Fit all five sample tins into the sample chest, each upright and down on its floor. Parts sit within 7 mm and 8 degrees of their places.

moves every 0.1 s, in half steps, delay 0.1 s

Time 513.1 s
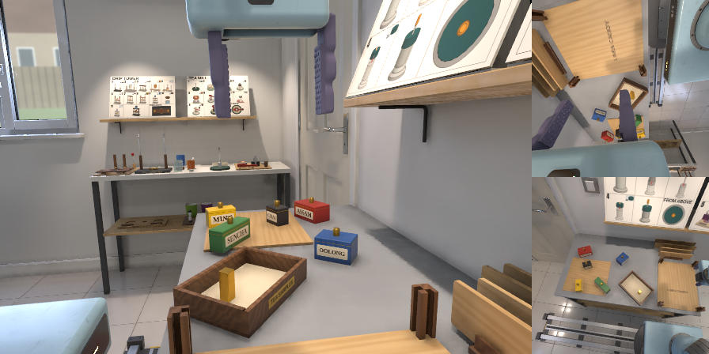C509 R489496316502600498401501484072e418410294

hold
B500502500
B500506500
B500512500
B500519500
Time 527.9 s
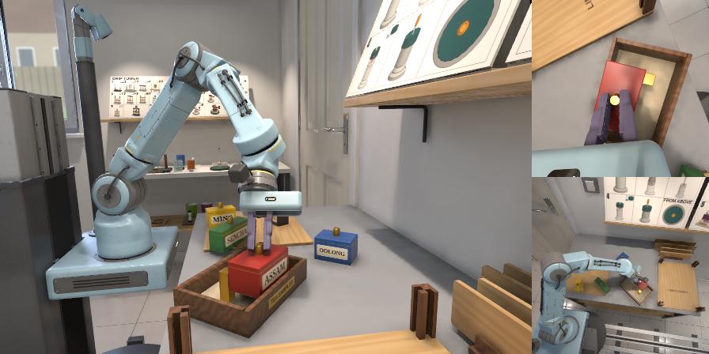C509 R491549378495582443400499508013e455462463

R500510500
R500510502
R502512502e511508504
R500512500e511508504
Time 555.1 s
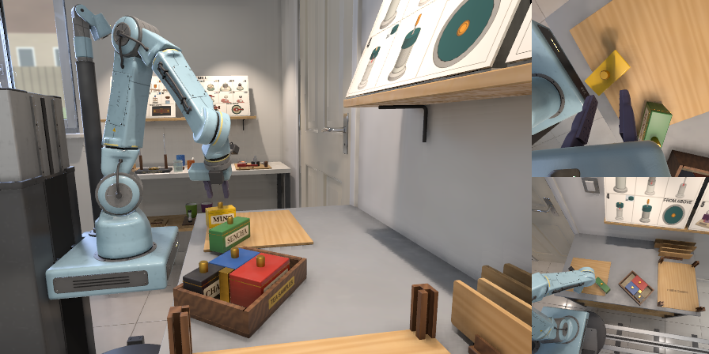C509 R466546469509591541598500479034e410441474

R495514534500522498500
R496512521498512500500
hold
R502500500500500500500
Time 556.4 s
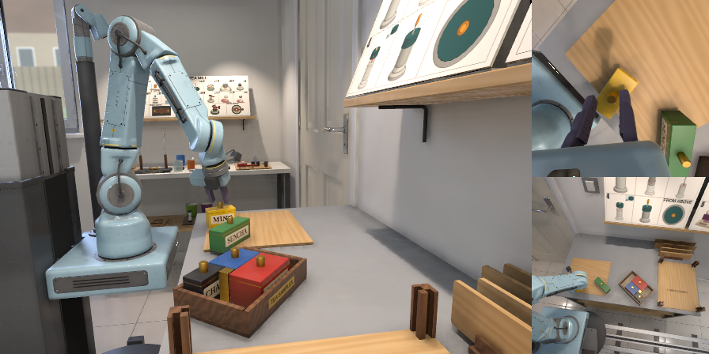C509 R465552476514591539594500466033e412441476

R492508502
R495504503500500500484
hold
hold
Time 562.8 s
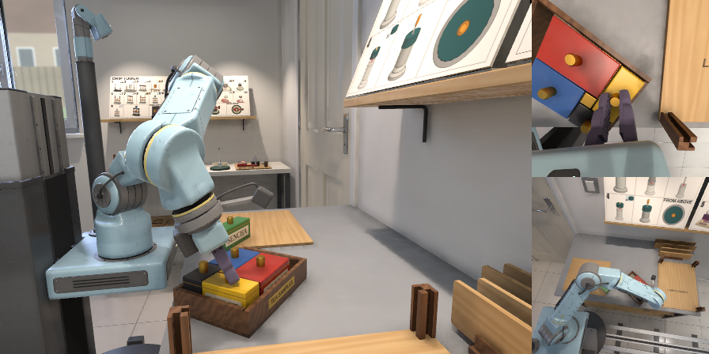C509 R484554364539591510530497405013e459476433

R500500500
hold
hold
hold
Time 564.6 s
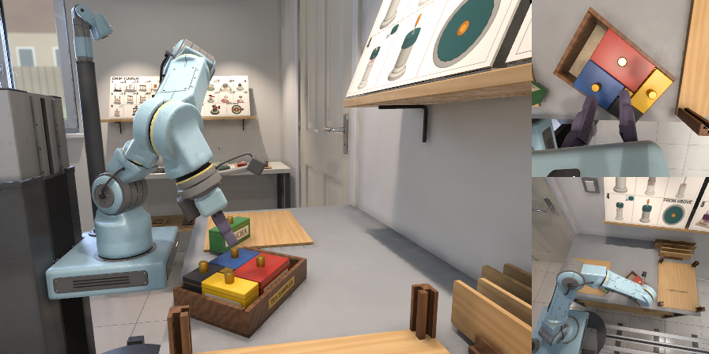C509 R482545381542590512533497406034e453464445

R487500603505494495500
R489500604505494493500e460460563
R489500602505494493500
R489500604503494495500
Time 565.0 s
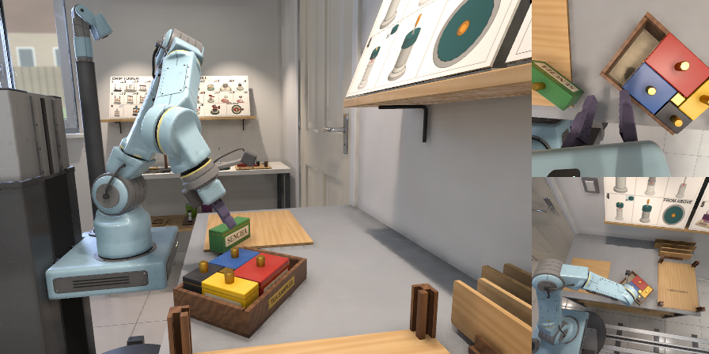C509 R479545403546587516536498407034e445455459

R487500603503494495500
R488500601505494495500
R490506588505496495500
R492514569504496497500
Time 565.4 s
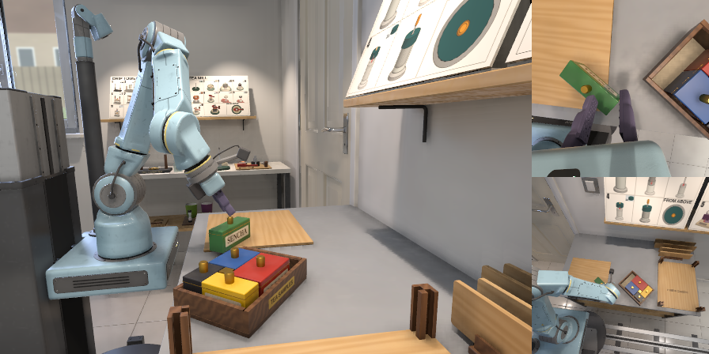C509 R476545425548585521540499408034e432447470

R495518544
R498512521
hold
hold
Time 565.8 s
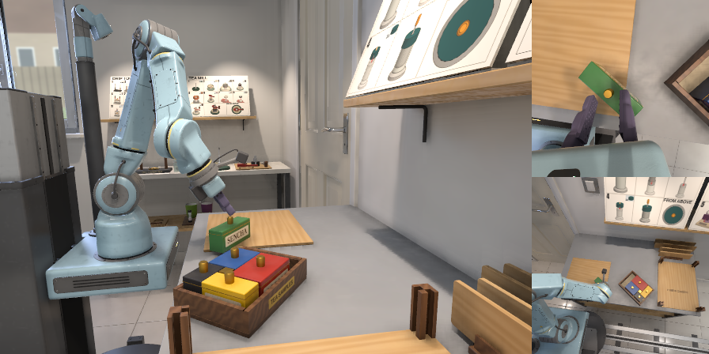C509 R475548433549585522542500409034e427445473

R503504505
R506508511
R506516511
R502524508500500500495
R497522507
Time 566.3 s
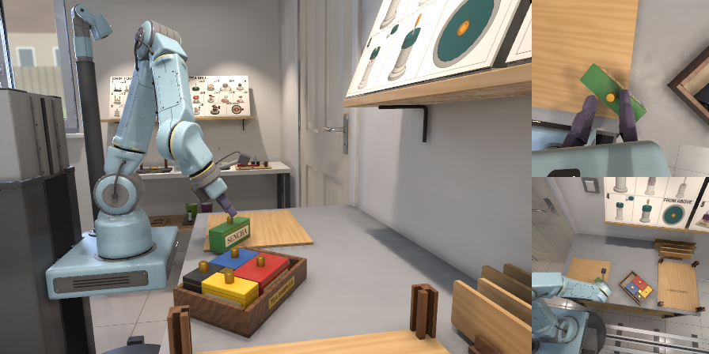C509 R476549435549585522542500409034e428446473

R495514507500500500488
R497508507
R499504504500500500484
R499500504
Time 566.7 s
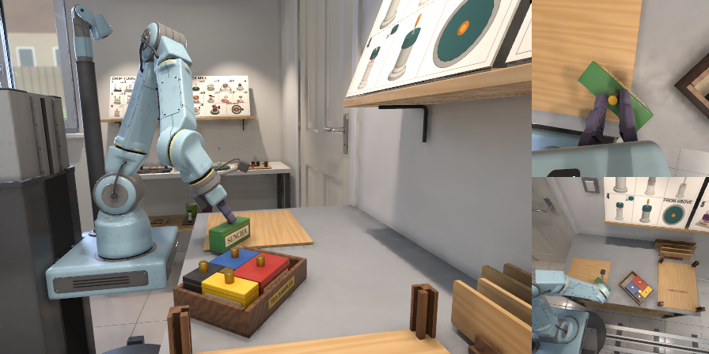C509 R476553436549585522541500409019e431447473

hold
R498500502
hold
hold
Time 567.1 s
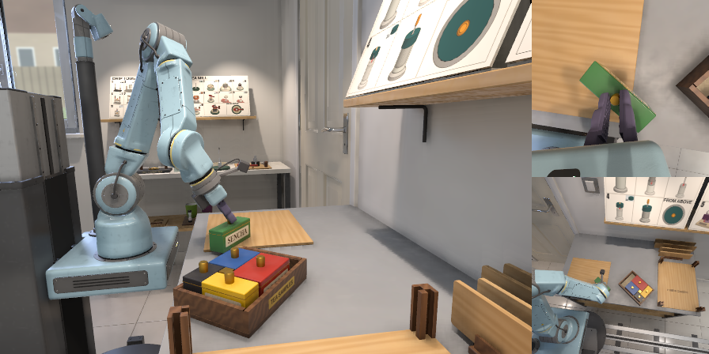C509 R475553437549585522541500409013e431447473

hold
R502476498500504498500
R503454495500508498500
R504452491500518500500
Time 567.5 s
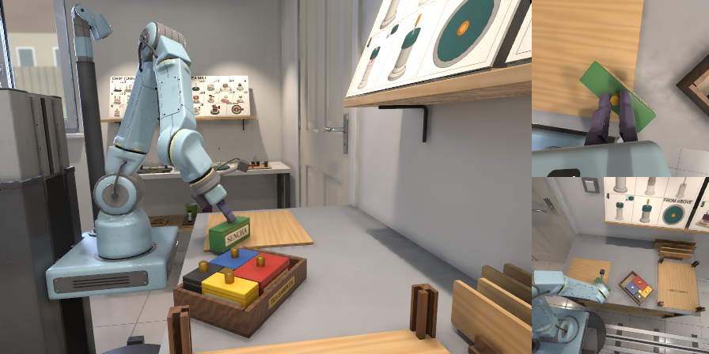C509 R475550437550584521540499408013e424444474

R509460486500530500500
R510468481500538498500
R511472475500538498500
R513476473500538500500
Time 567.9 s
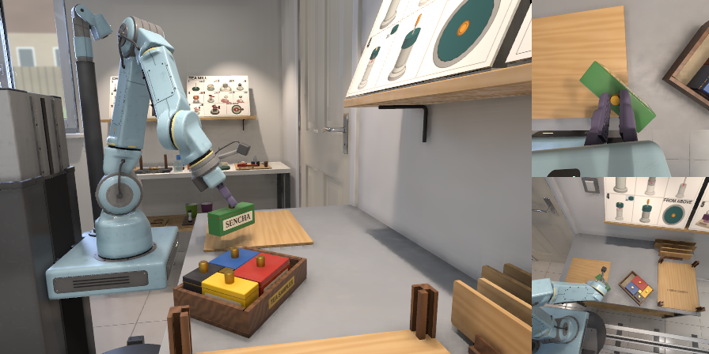C509 R477543434553584511522500402013e415442474

R514480470500538500500
R516484470500538498500e508502517
R516488470500536498500
R514490469500536500500
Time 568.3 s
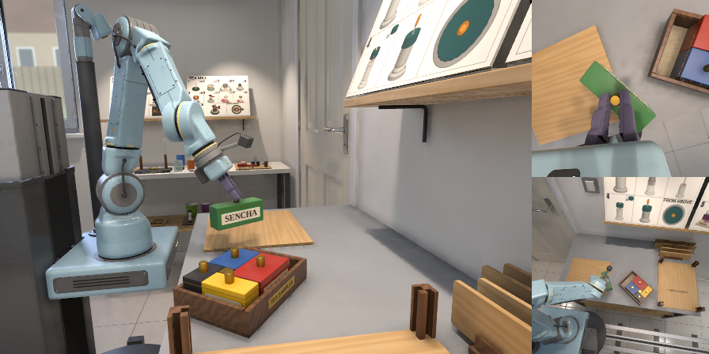C509 R480538428554584496493500400013e413441476

R513492467500538500500
R516494468500538498500
R515496466498536498500
R515498464498536500500
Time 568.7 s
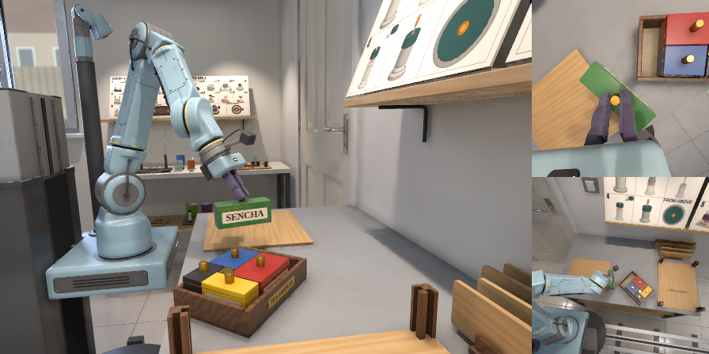C509 R483537421551584482466500406013e422444484

R515498466500536500500
R514500469500536500500
R514500469500536500500
R514500469500536498500
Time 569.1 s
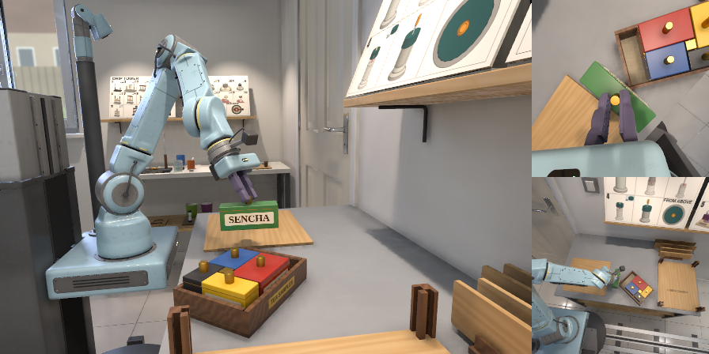C509 R487537413543584468441499419013e437451493

R513498467500538498500
R514498469498538500500
R514500469498536500500
R514502469500536500500
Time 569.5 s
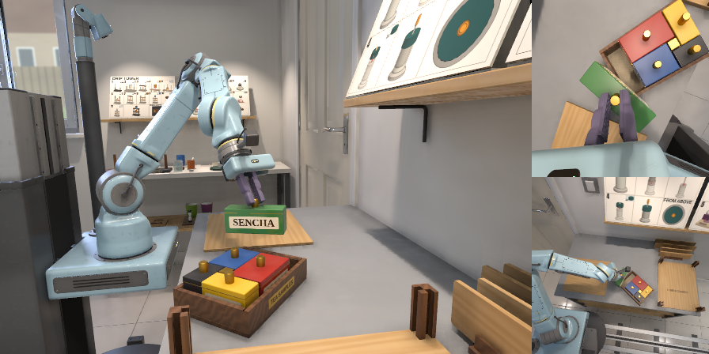C509 R490537406533584457421500439013e452462500

R513504467500534500500
R516510468500526500500
R514514469500516500500
R508510482
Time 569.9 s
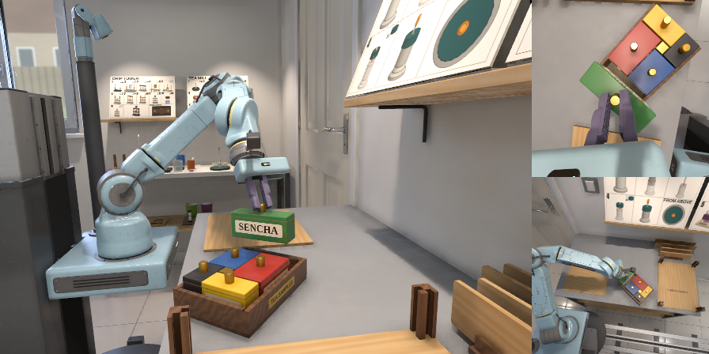C509 R493538399521584451408499460013e466475502

R503502495
hold
hold
R500500500
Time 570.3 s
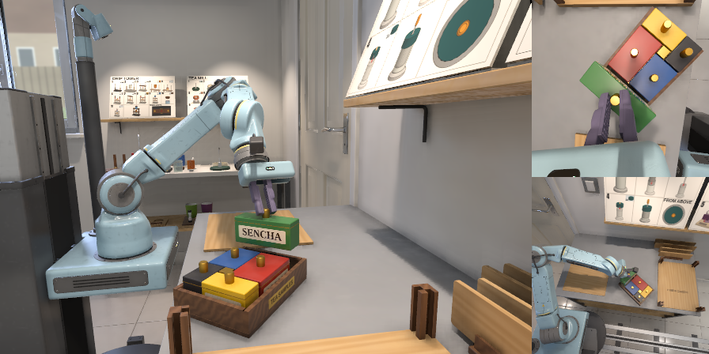C509 R494539397520584450407499462013e469478500

R500504498500502498500
R499508496
R498510498
R498510500502500500500
R500510500
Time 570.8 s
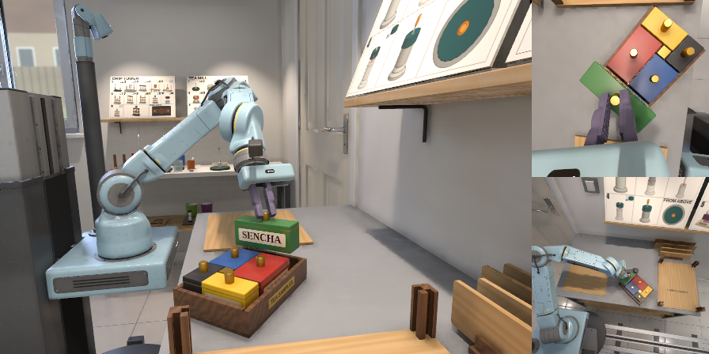C509 R494540396520584450407500463013e469478499

R502510500
R500510500
R498510498
R497508496
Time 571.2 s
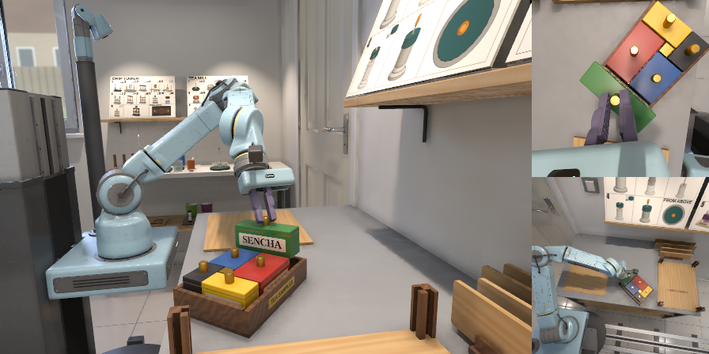C509 R494543396520585451407500463013e470478499

R500508498
R500510498
R498510498
R498510498
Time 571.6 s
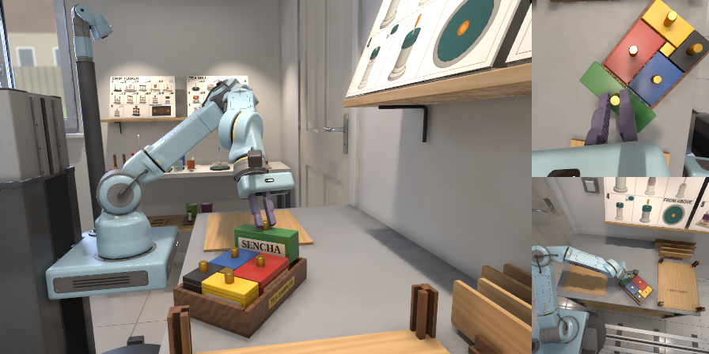C509 R494545396520585451407500463013e470479498

R500510500
R500510500
R500510500
R500510500
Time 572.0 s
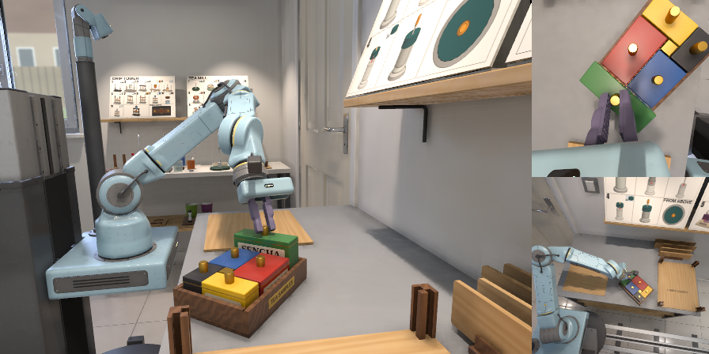C509 R493547396520585451407500463013e471480497

R500510500
R500510500
R500510500
R500510502
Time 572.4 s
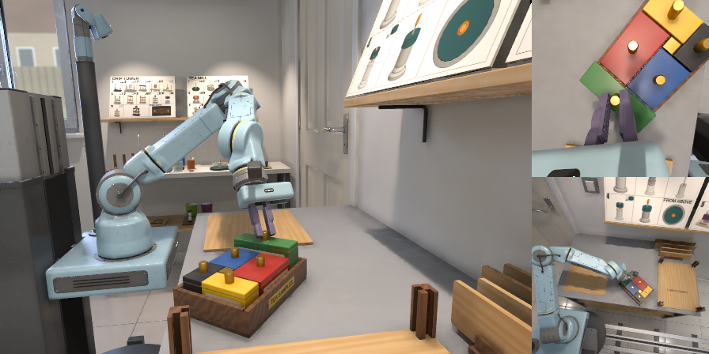C509 R493550396520585451407500463013e472480497

R500510502
R500510500
R500510500
R500510500
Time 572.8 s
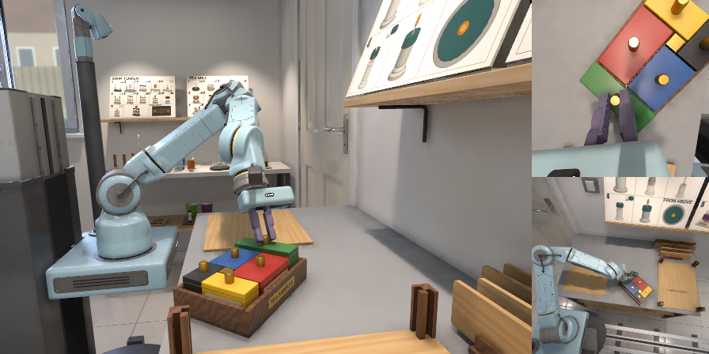C509 R494552396520585450407500463013e473481497

R500510500
R500510500
R498510500
R500500500
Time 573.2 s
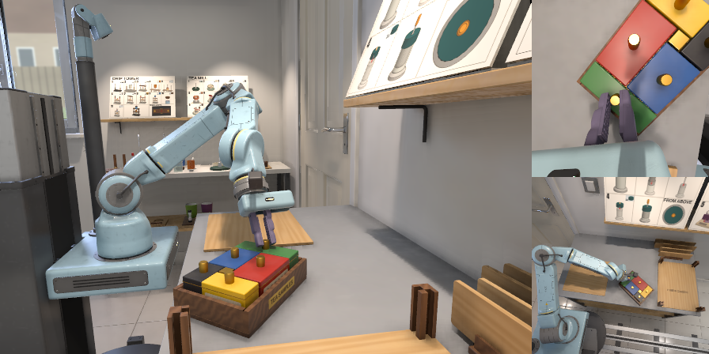C509 R494554396520584450407500463013e473482496

hold
hold
hold
hold
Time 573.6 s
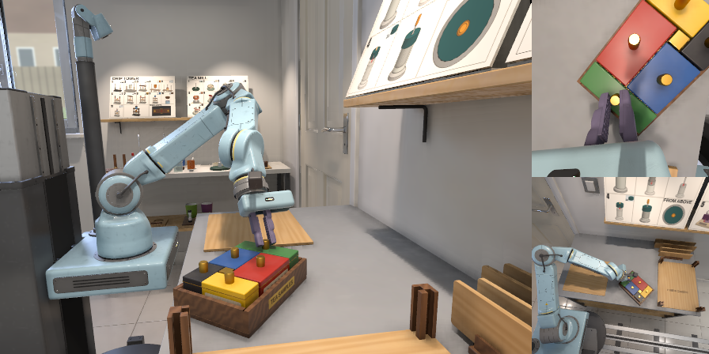C509 R494554396520584450407501463013e473482496

hold
R500500500500500500514
R498500500500500500513
R498500498500500500516
R498498498
R498494498500500500504
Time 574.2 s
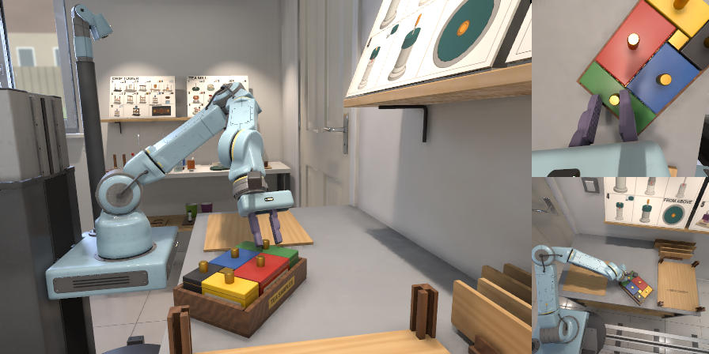C509 R493554396520584450407501463030e473482496

R496478499
R494458499
R496436499
R500420500
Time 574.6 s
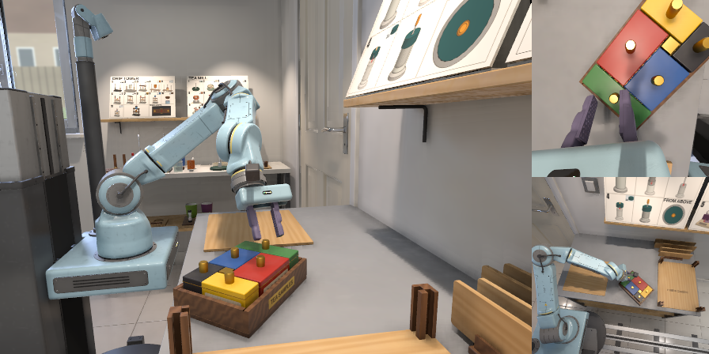C509 R492549395520584450407501463034e471479497

R500412502
R500414500
R500428500
R500444500
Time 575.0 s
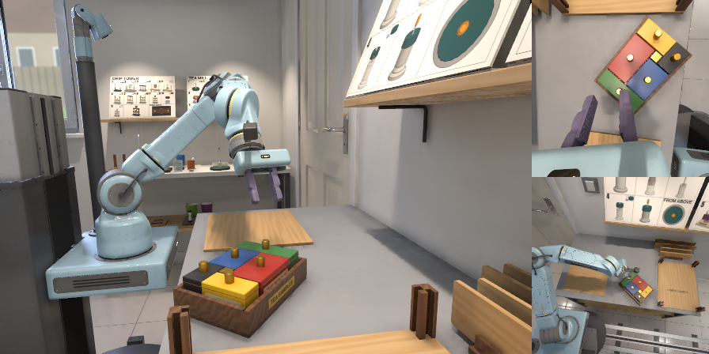C509 R492531395521584450407501463034e466474499

R500470500
hold
hold
R500500500
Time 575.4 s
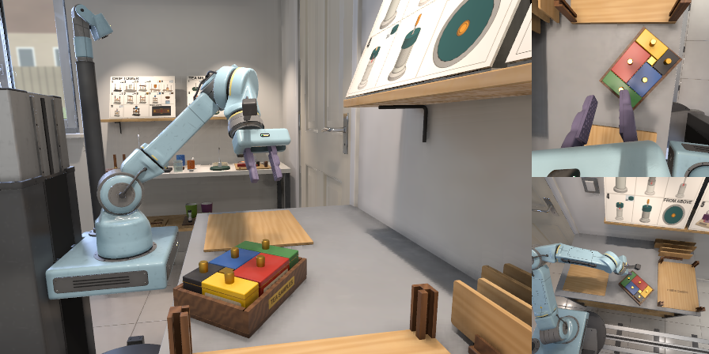C509 R492523395520585451407501463034e464472499

hold
hold
hold
hold
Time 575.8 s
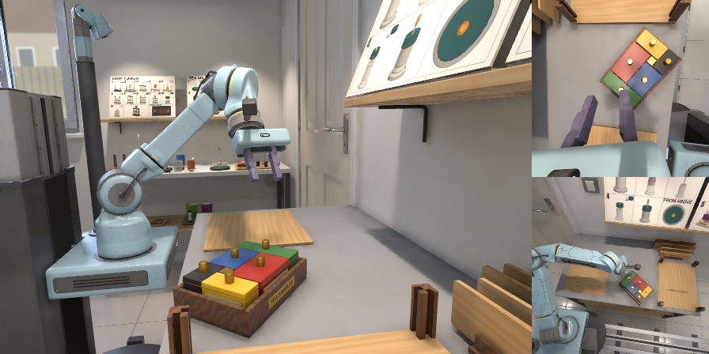C509 R492523395520584451407501463034e464472499

hold
hold
hold
hold
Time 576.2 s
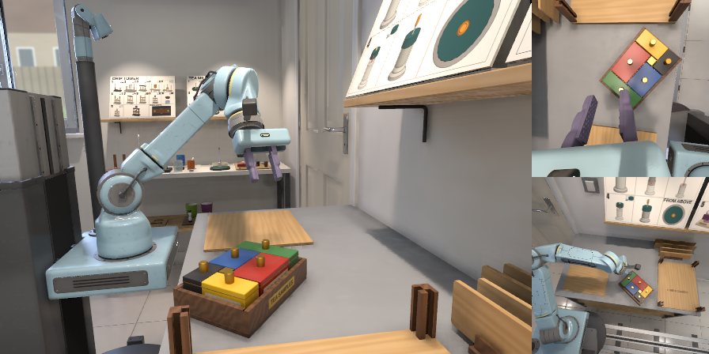C509 R492523395520584451407501463034e464472499

done
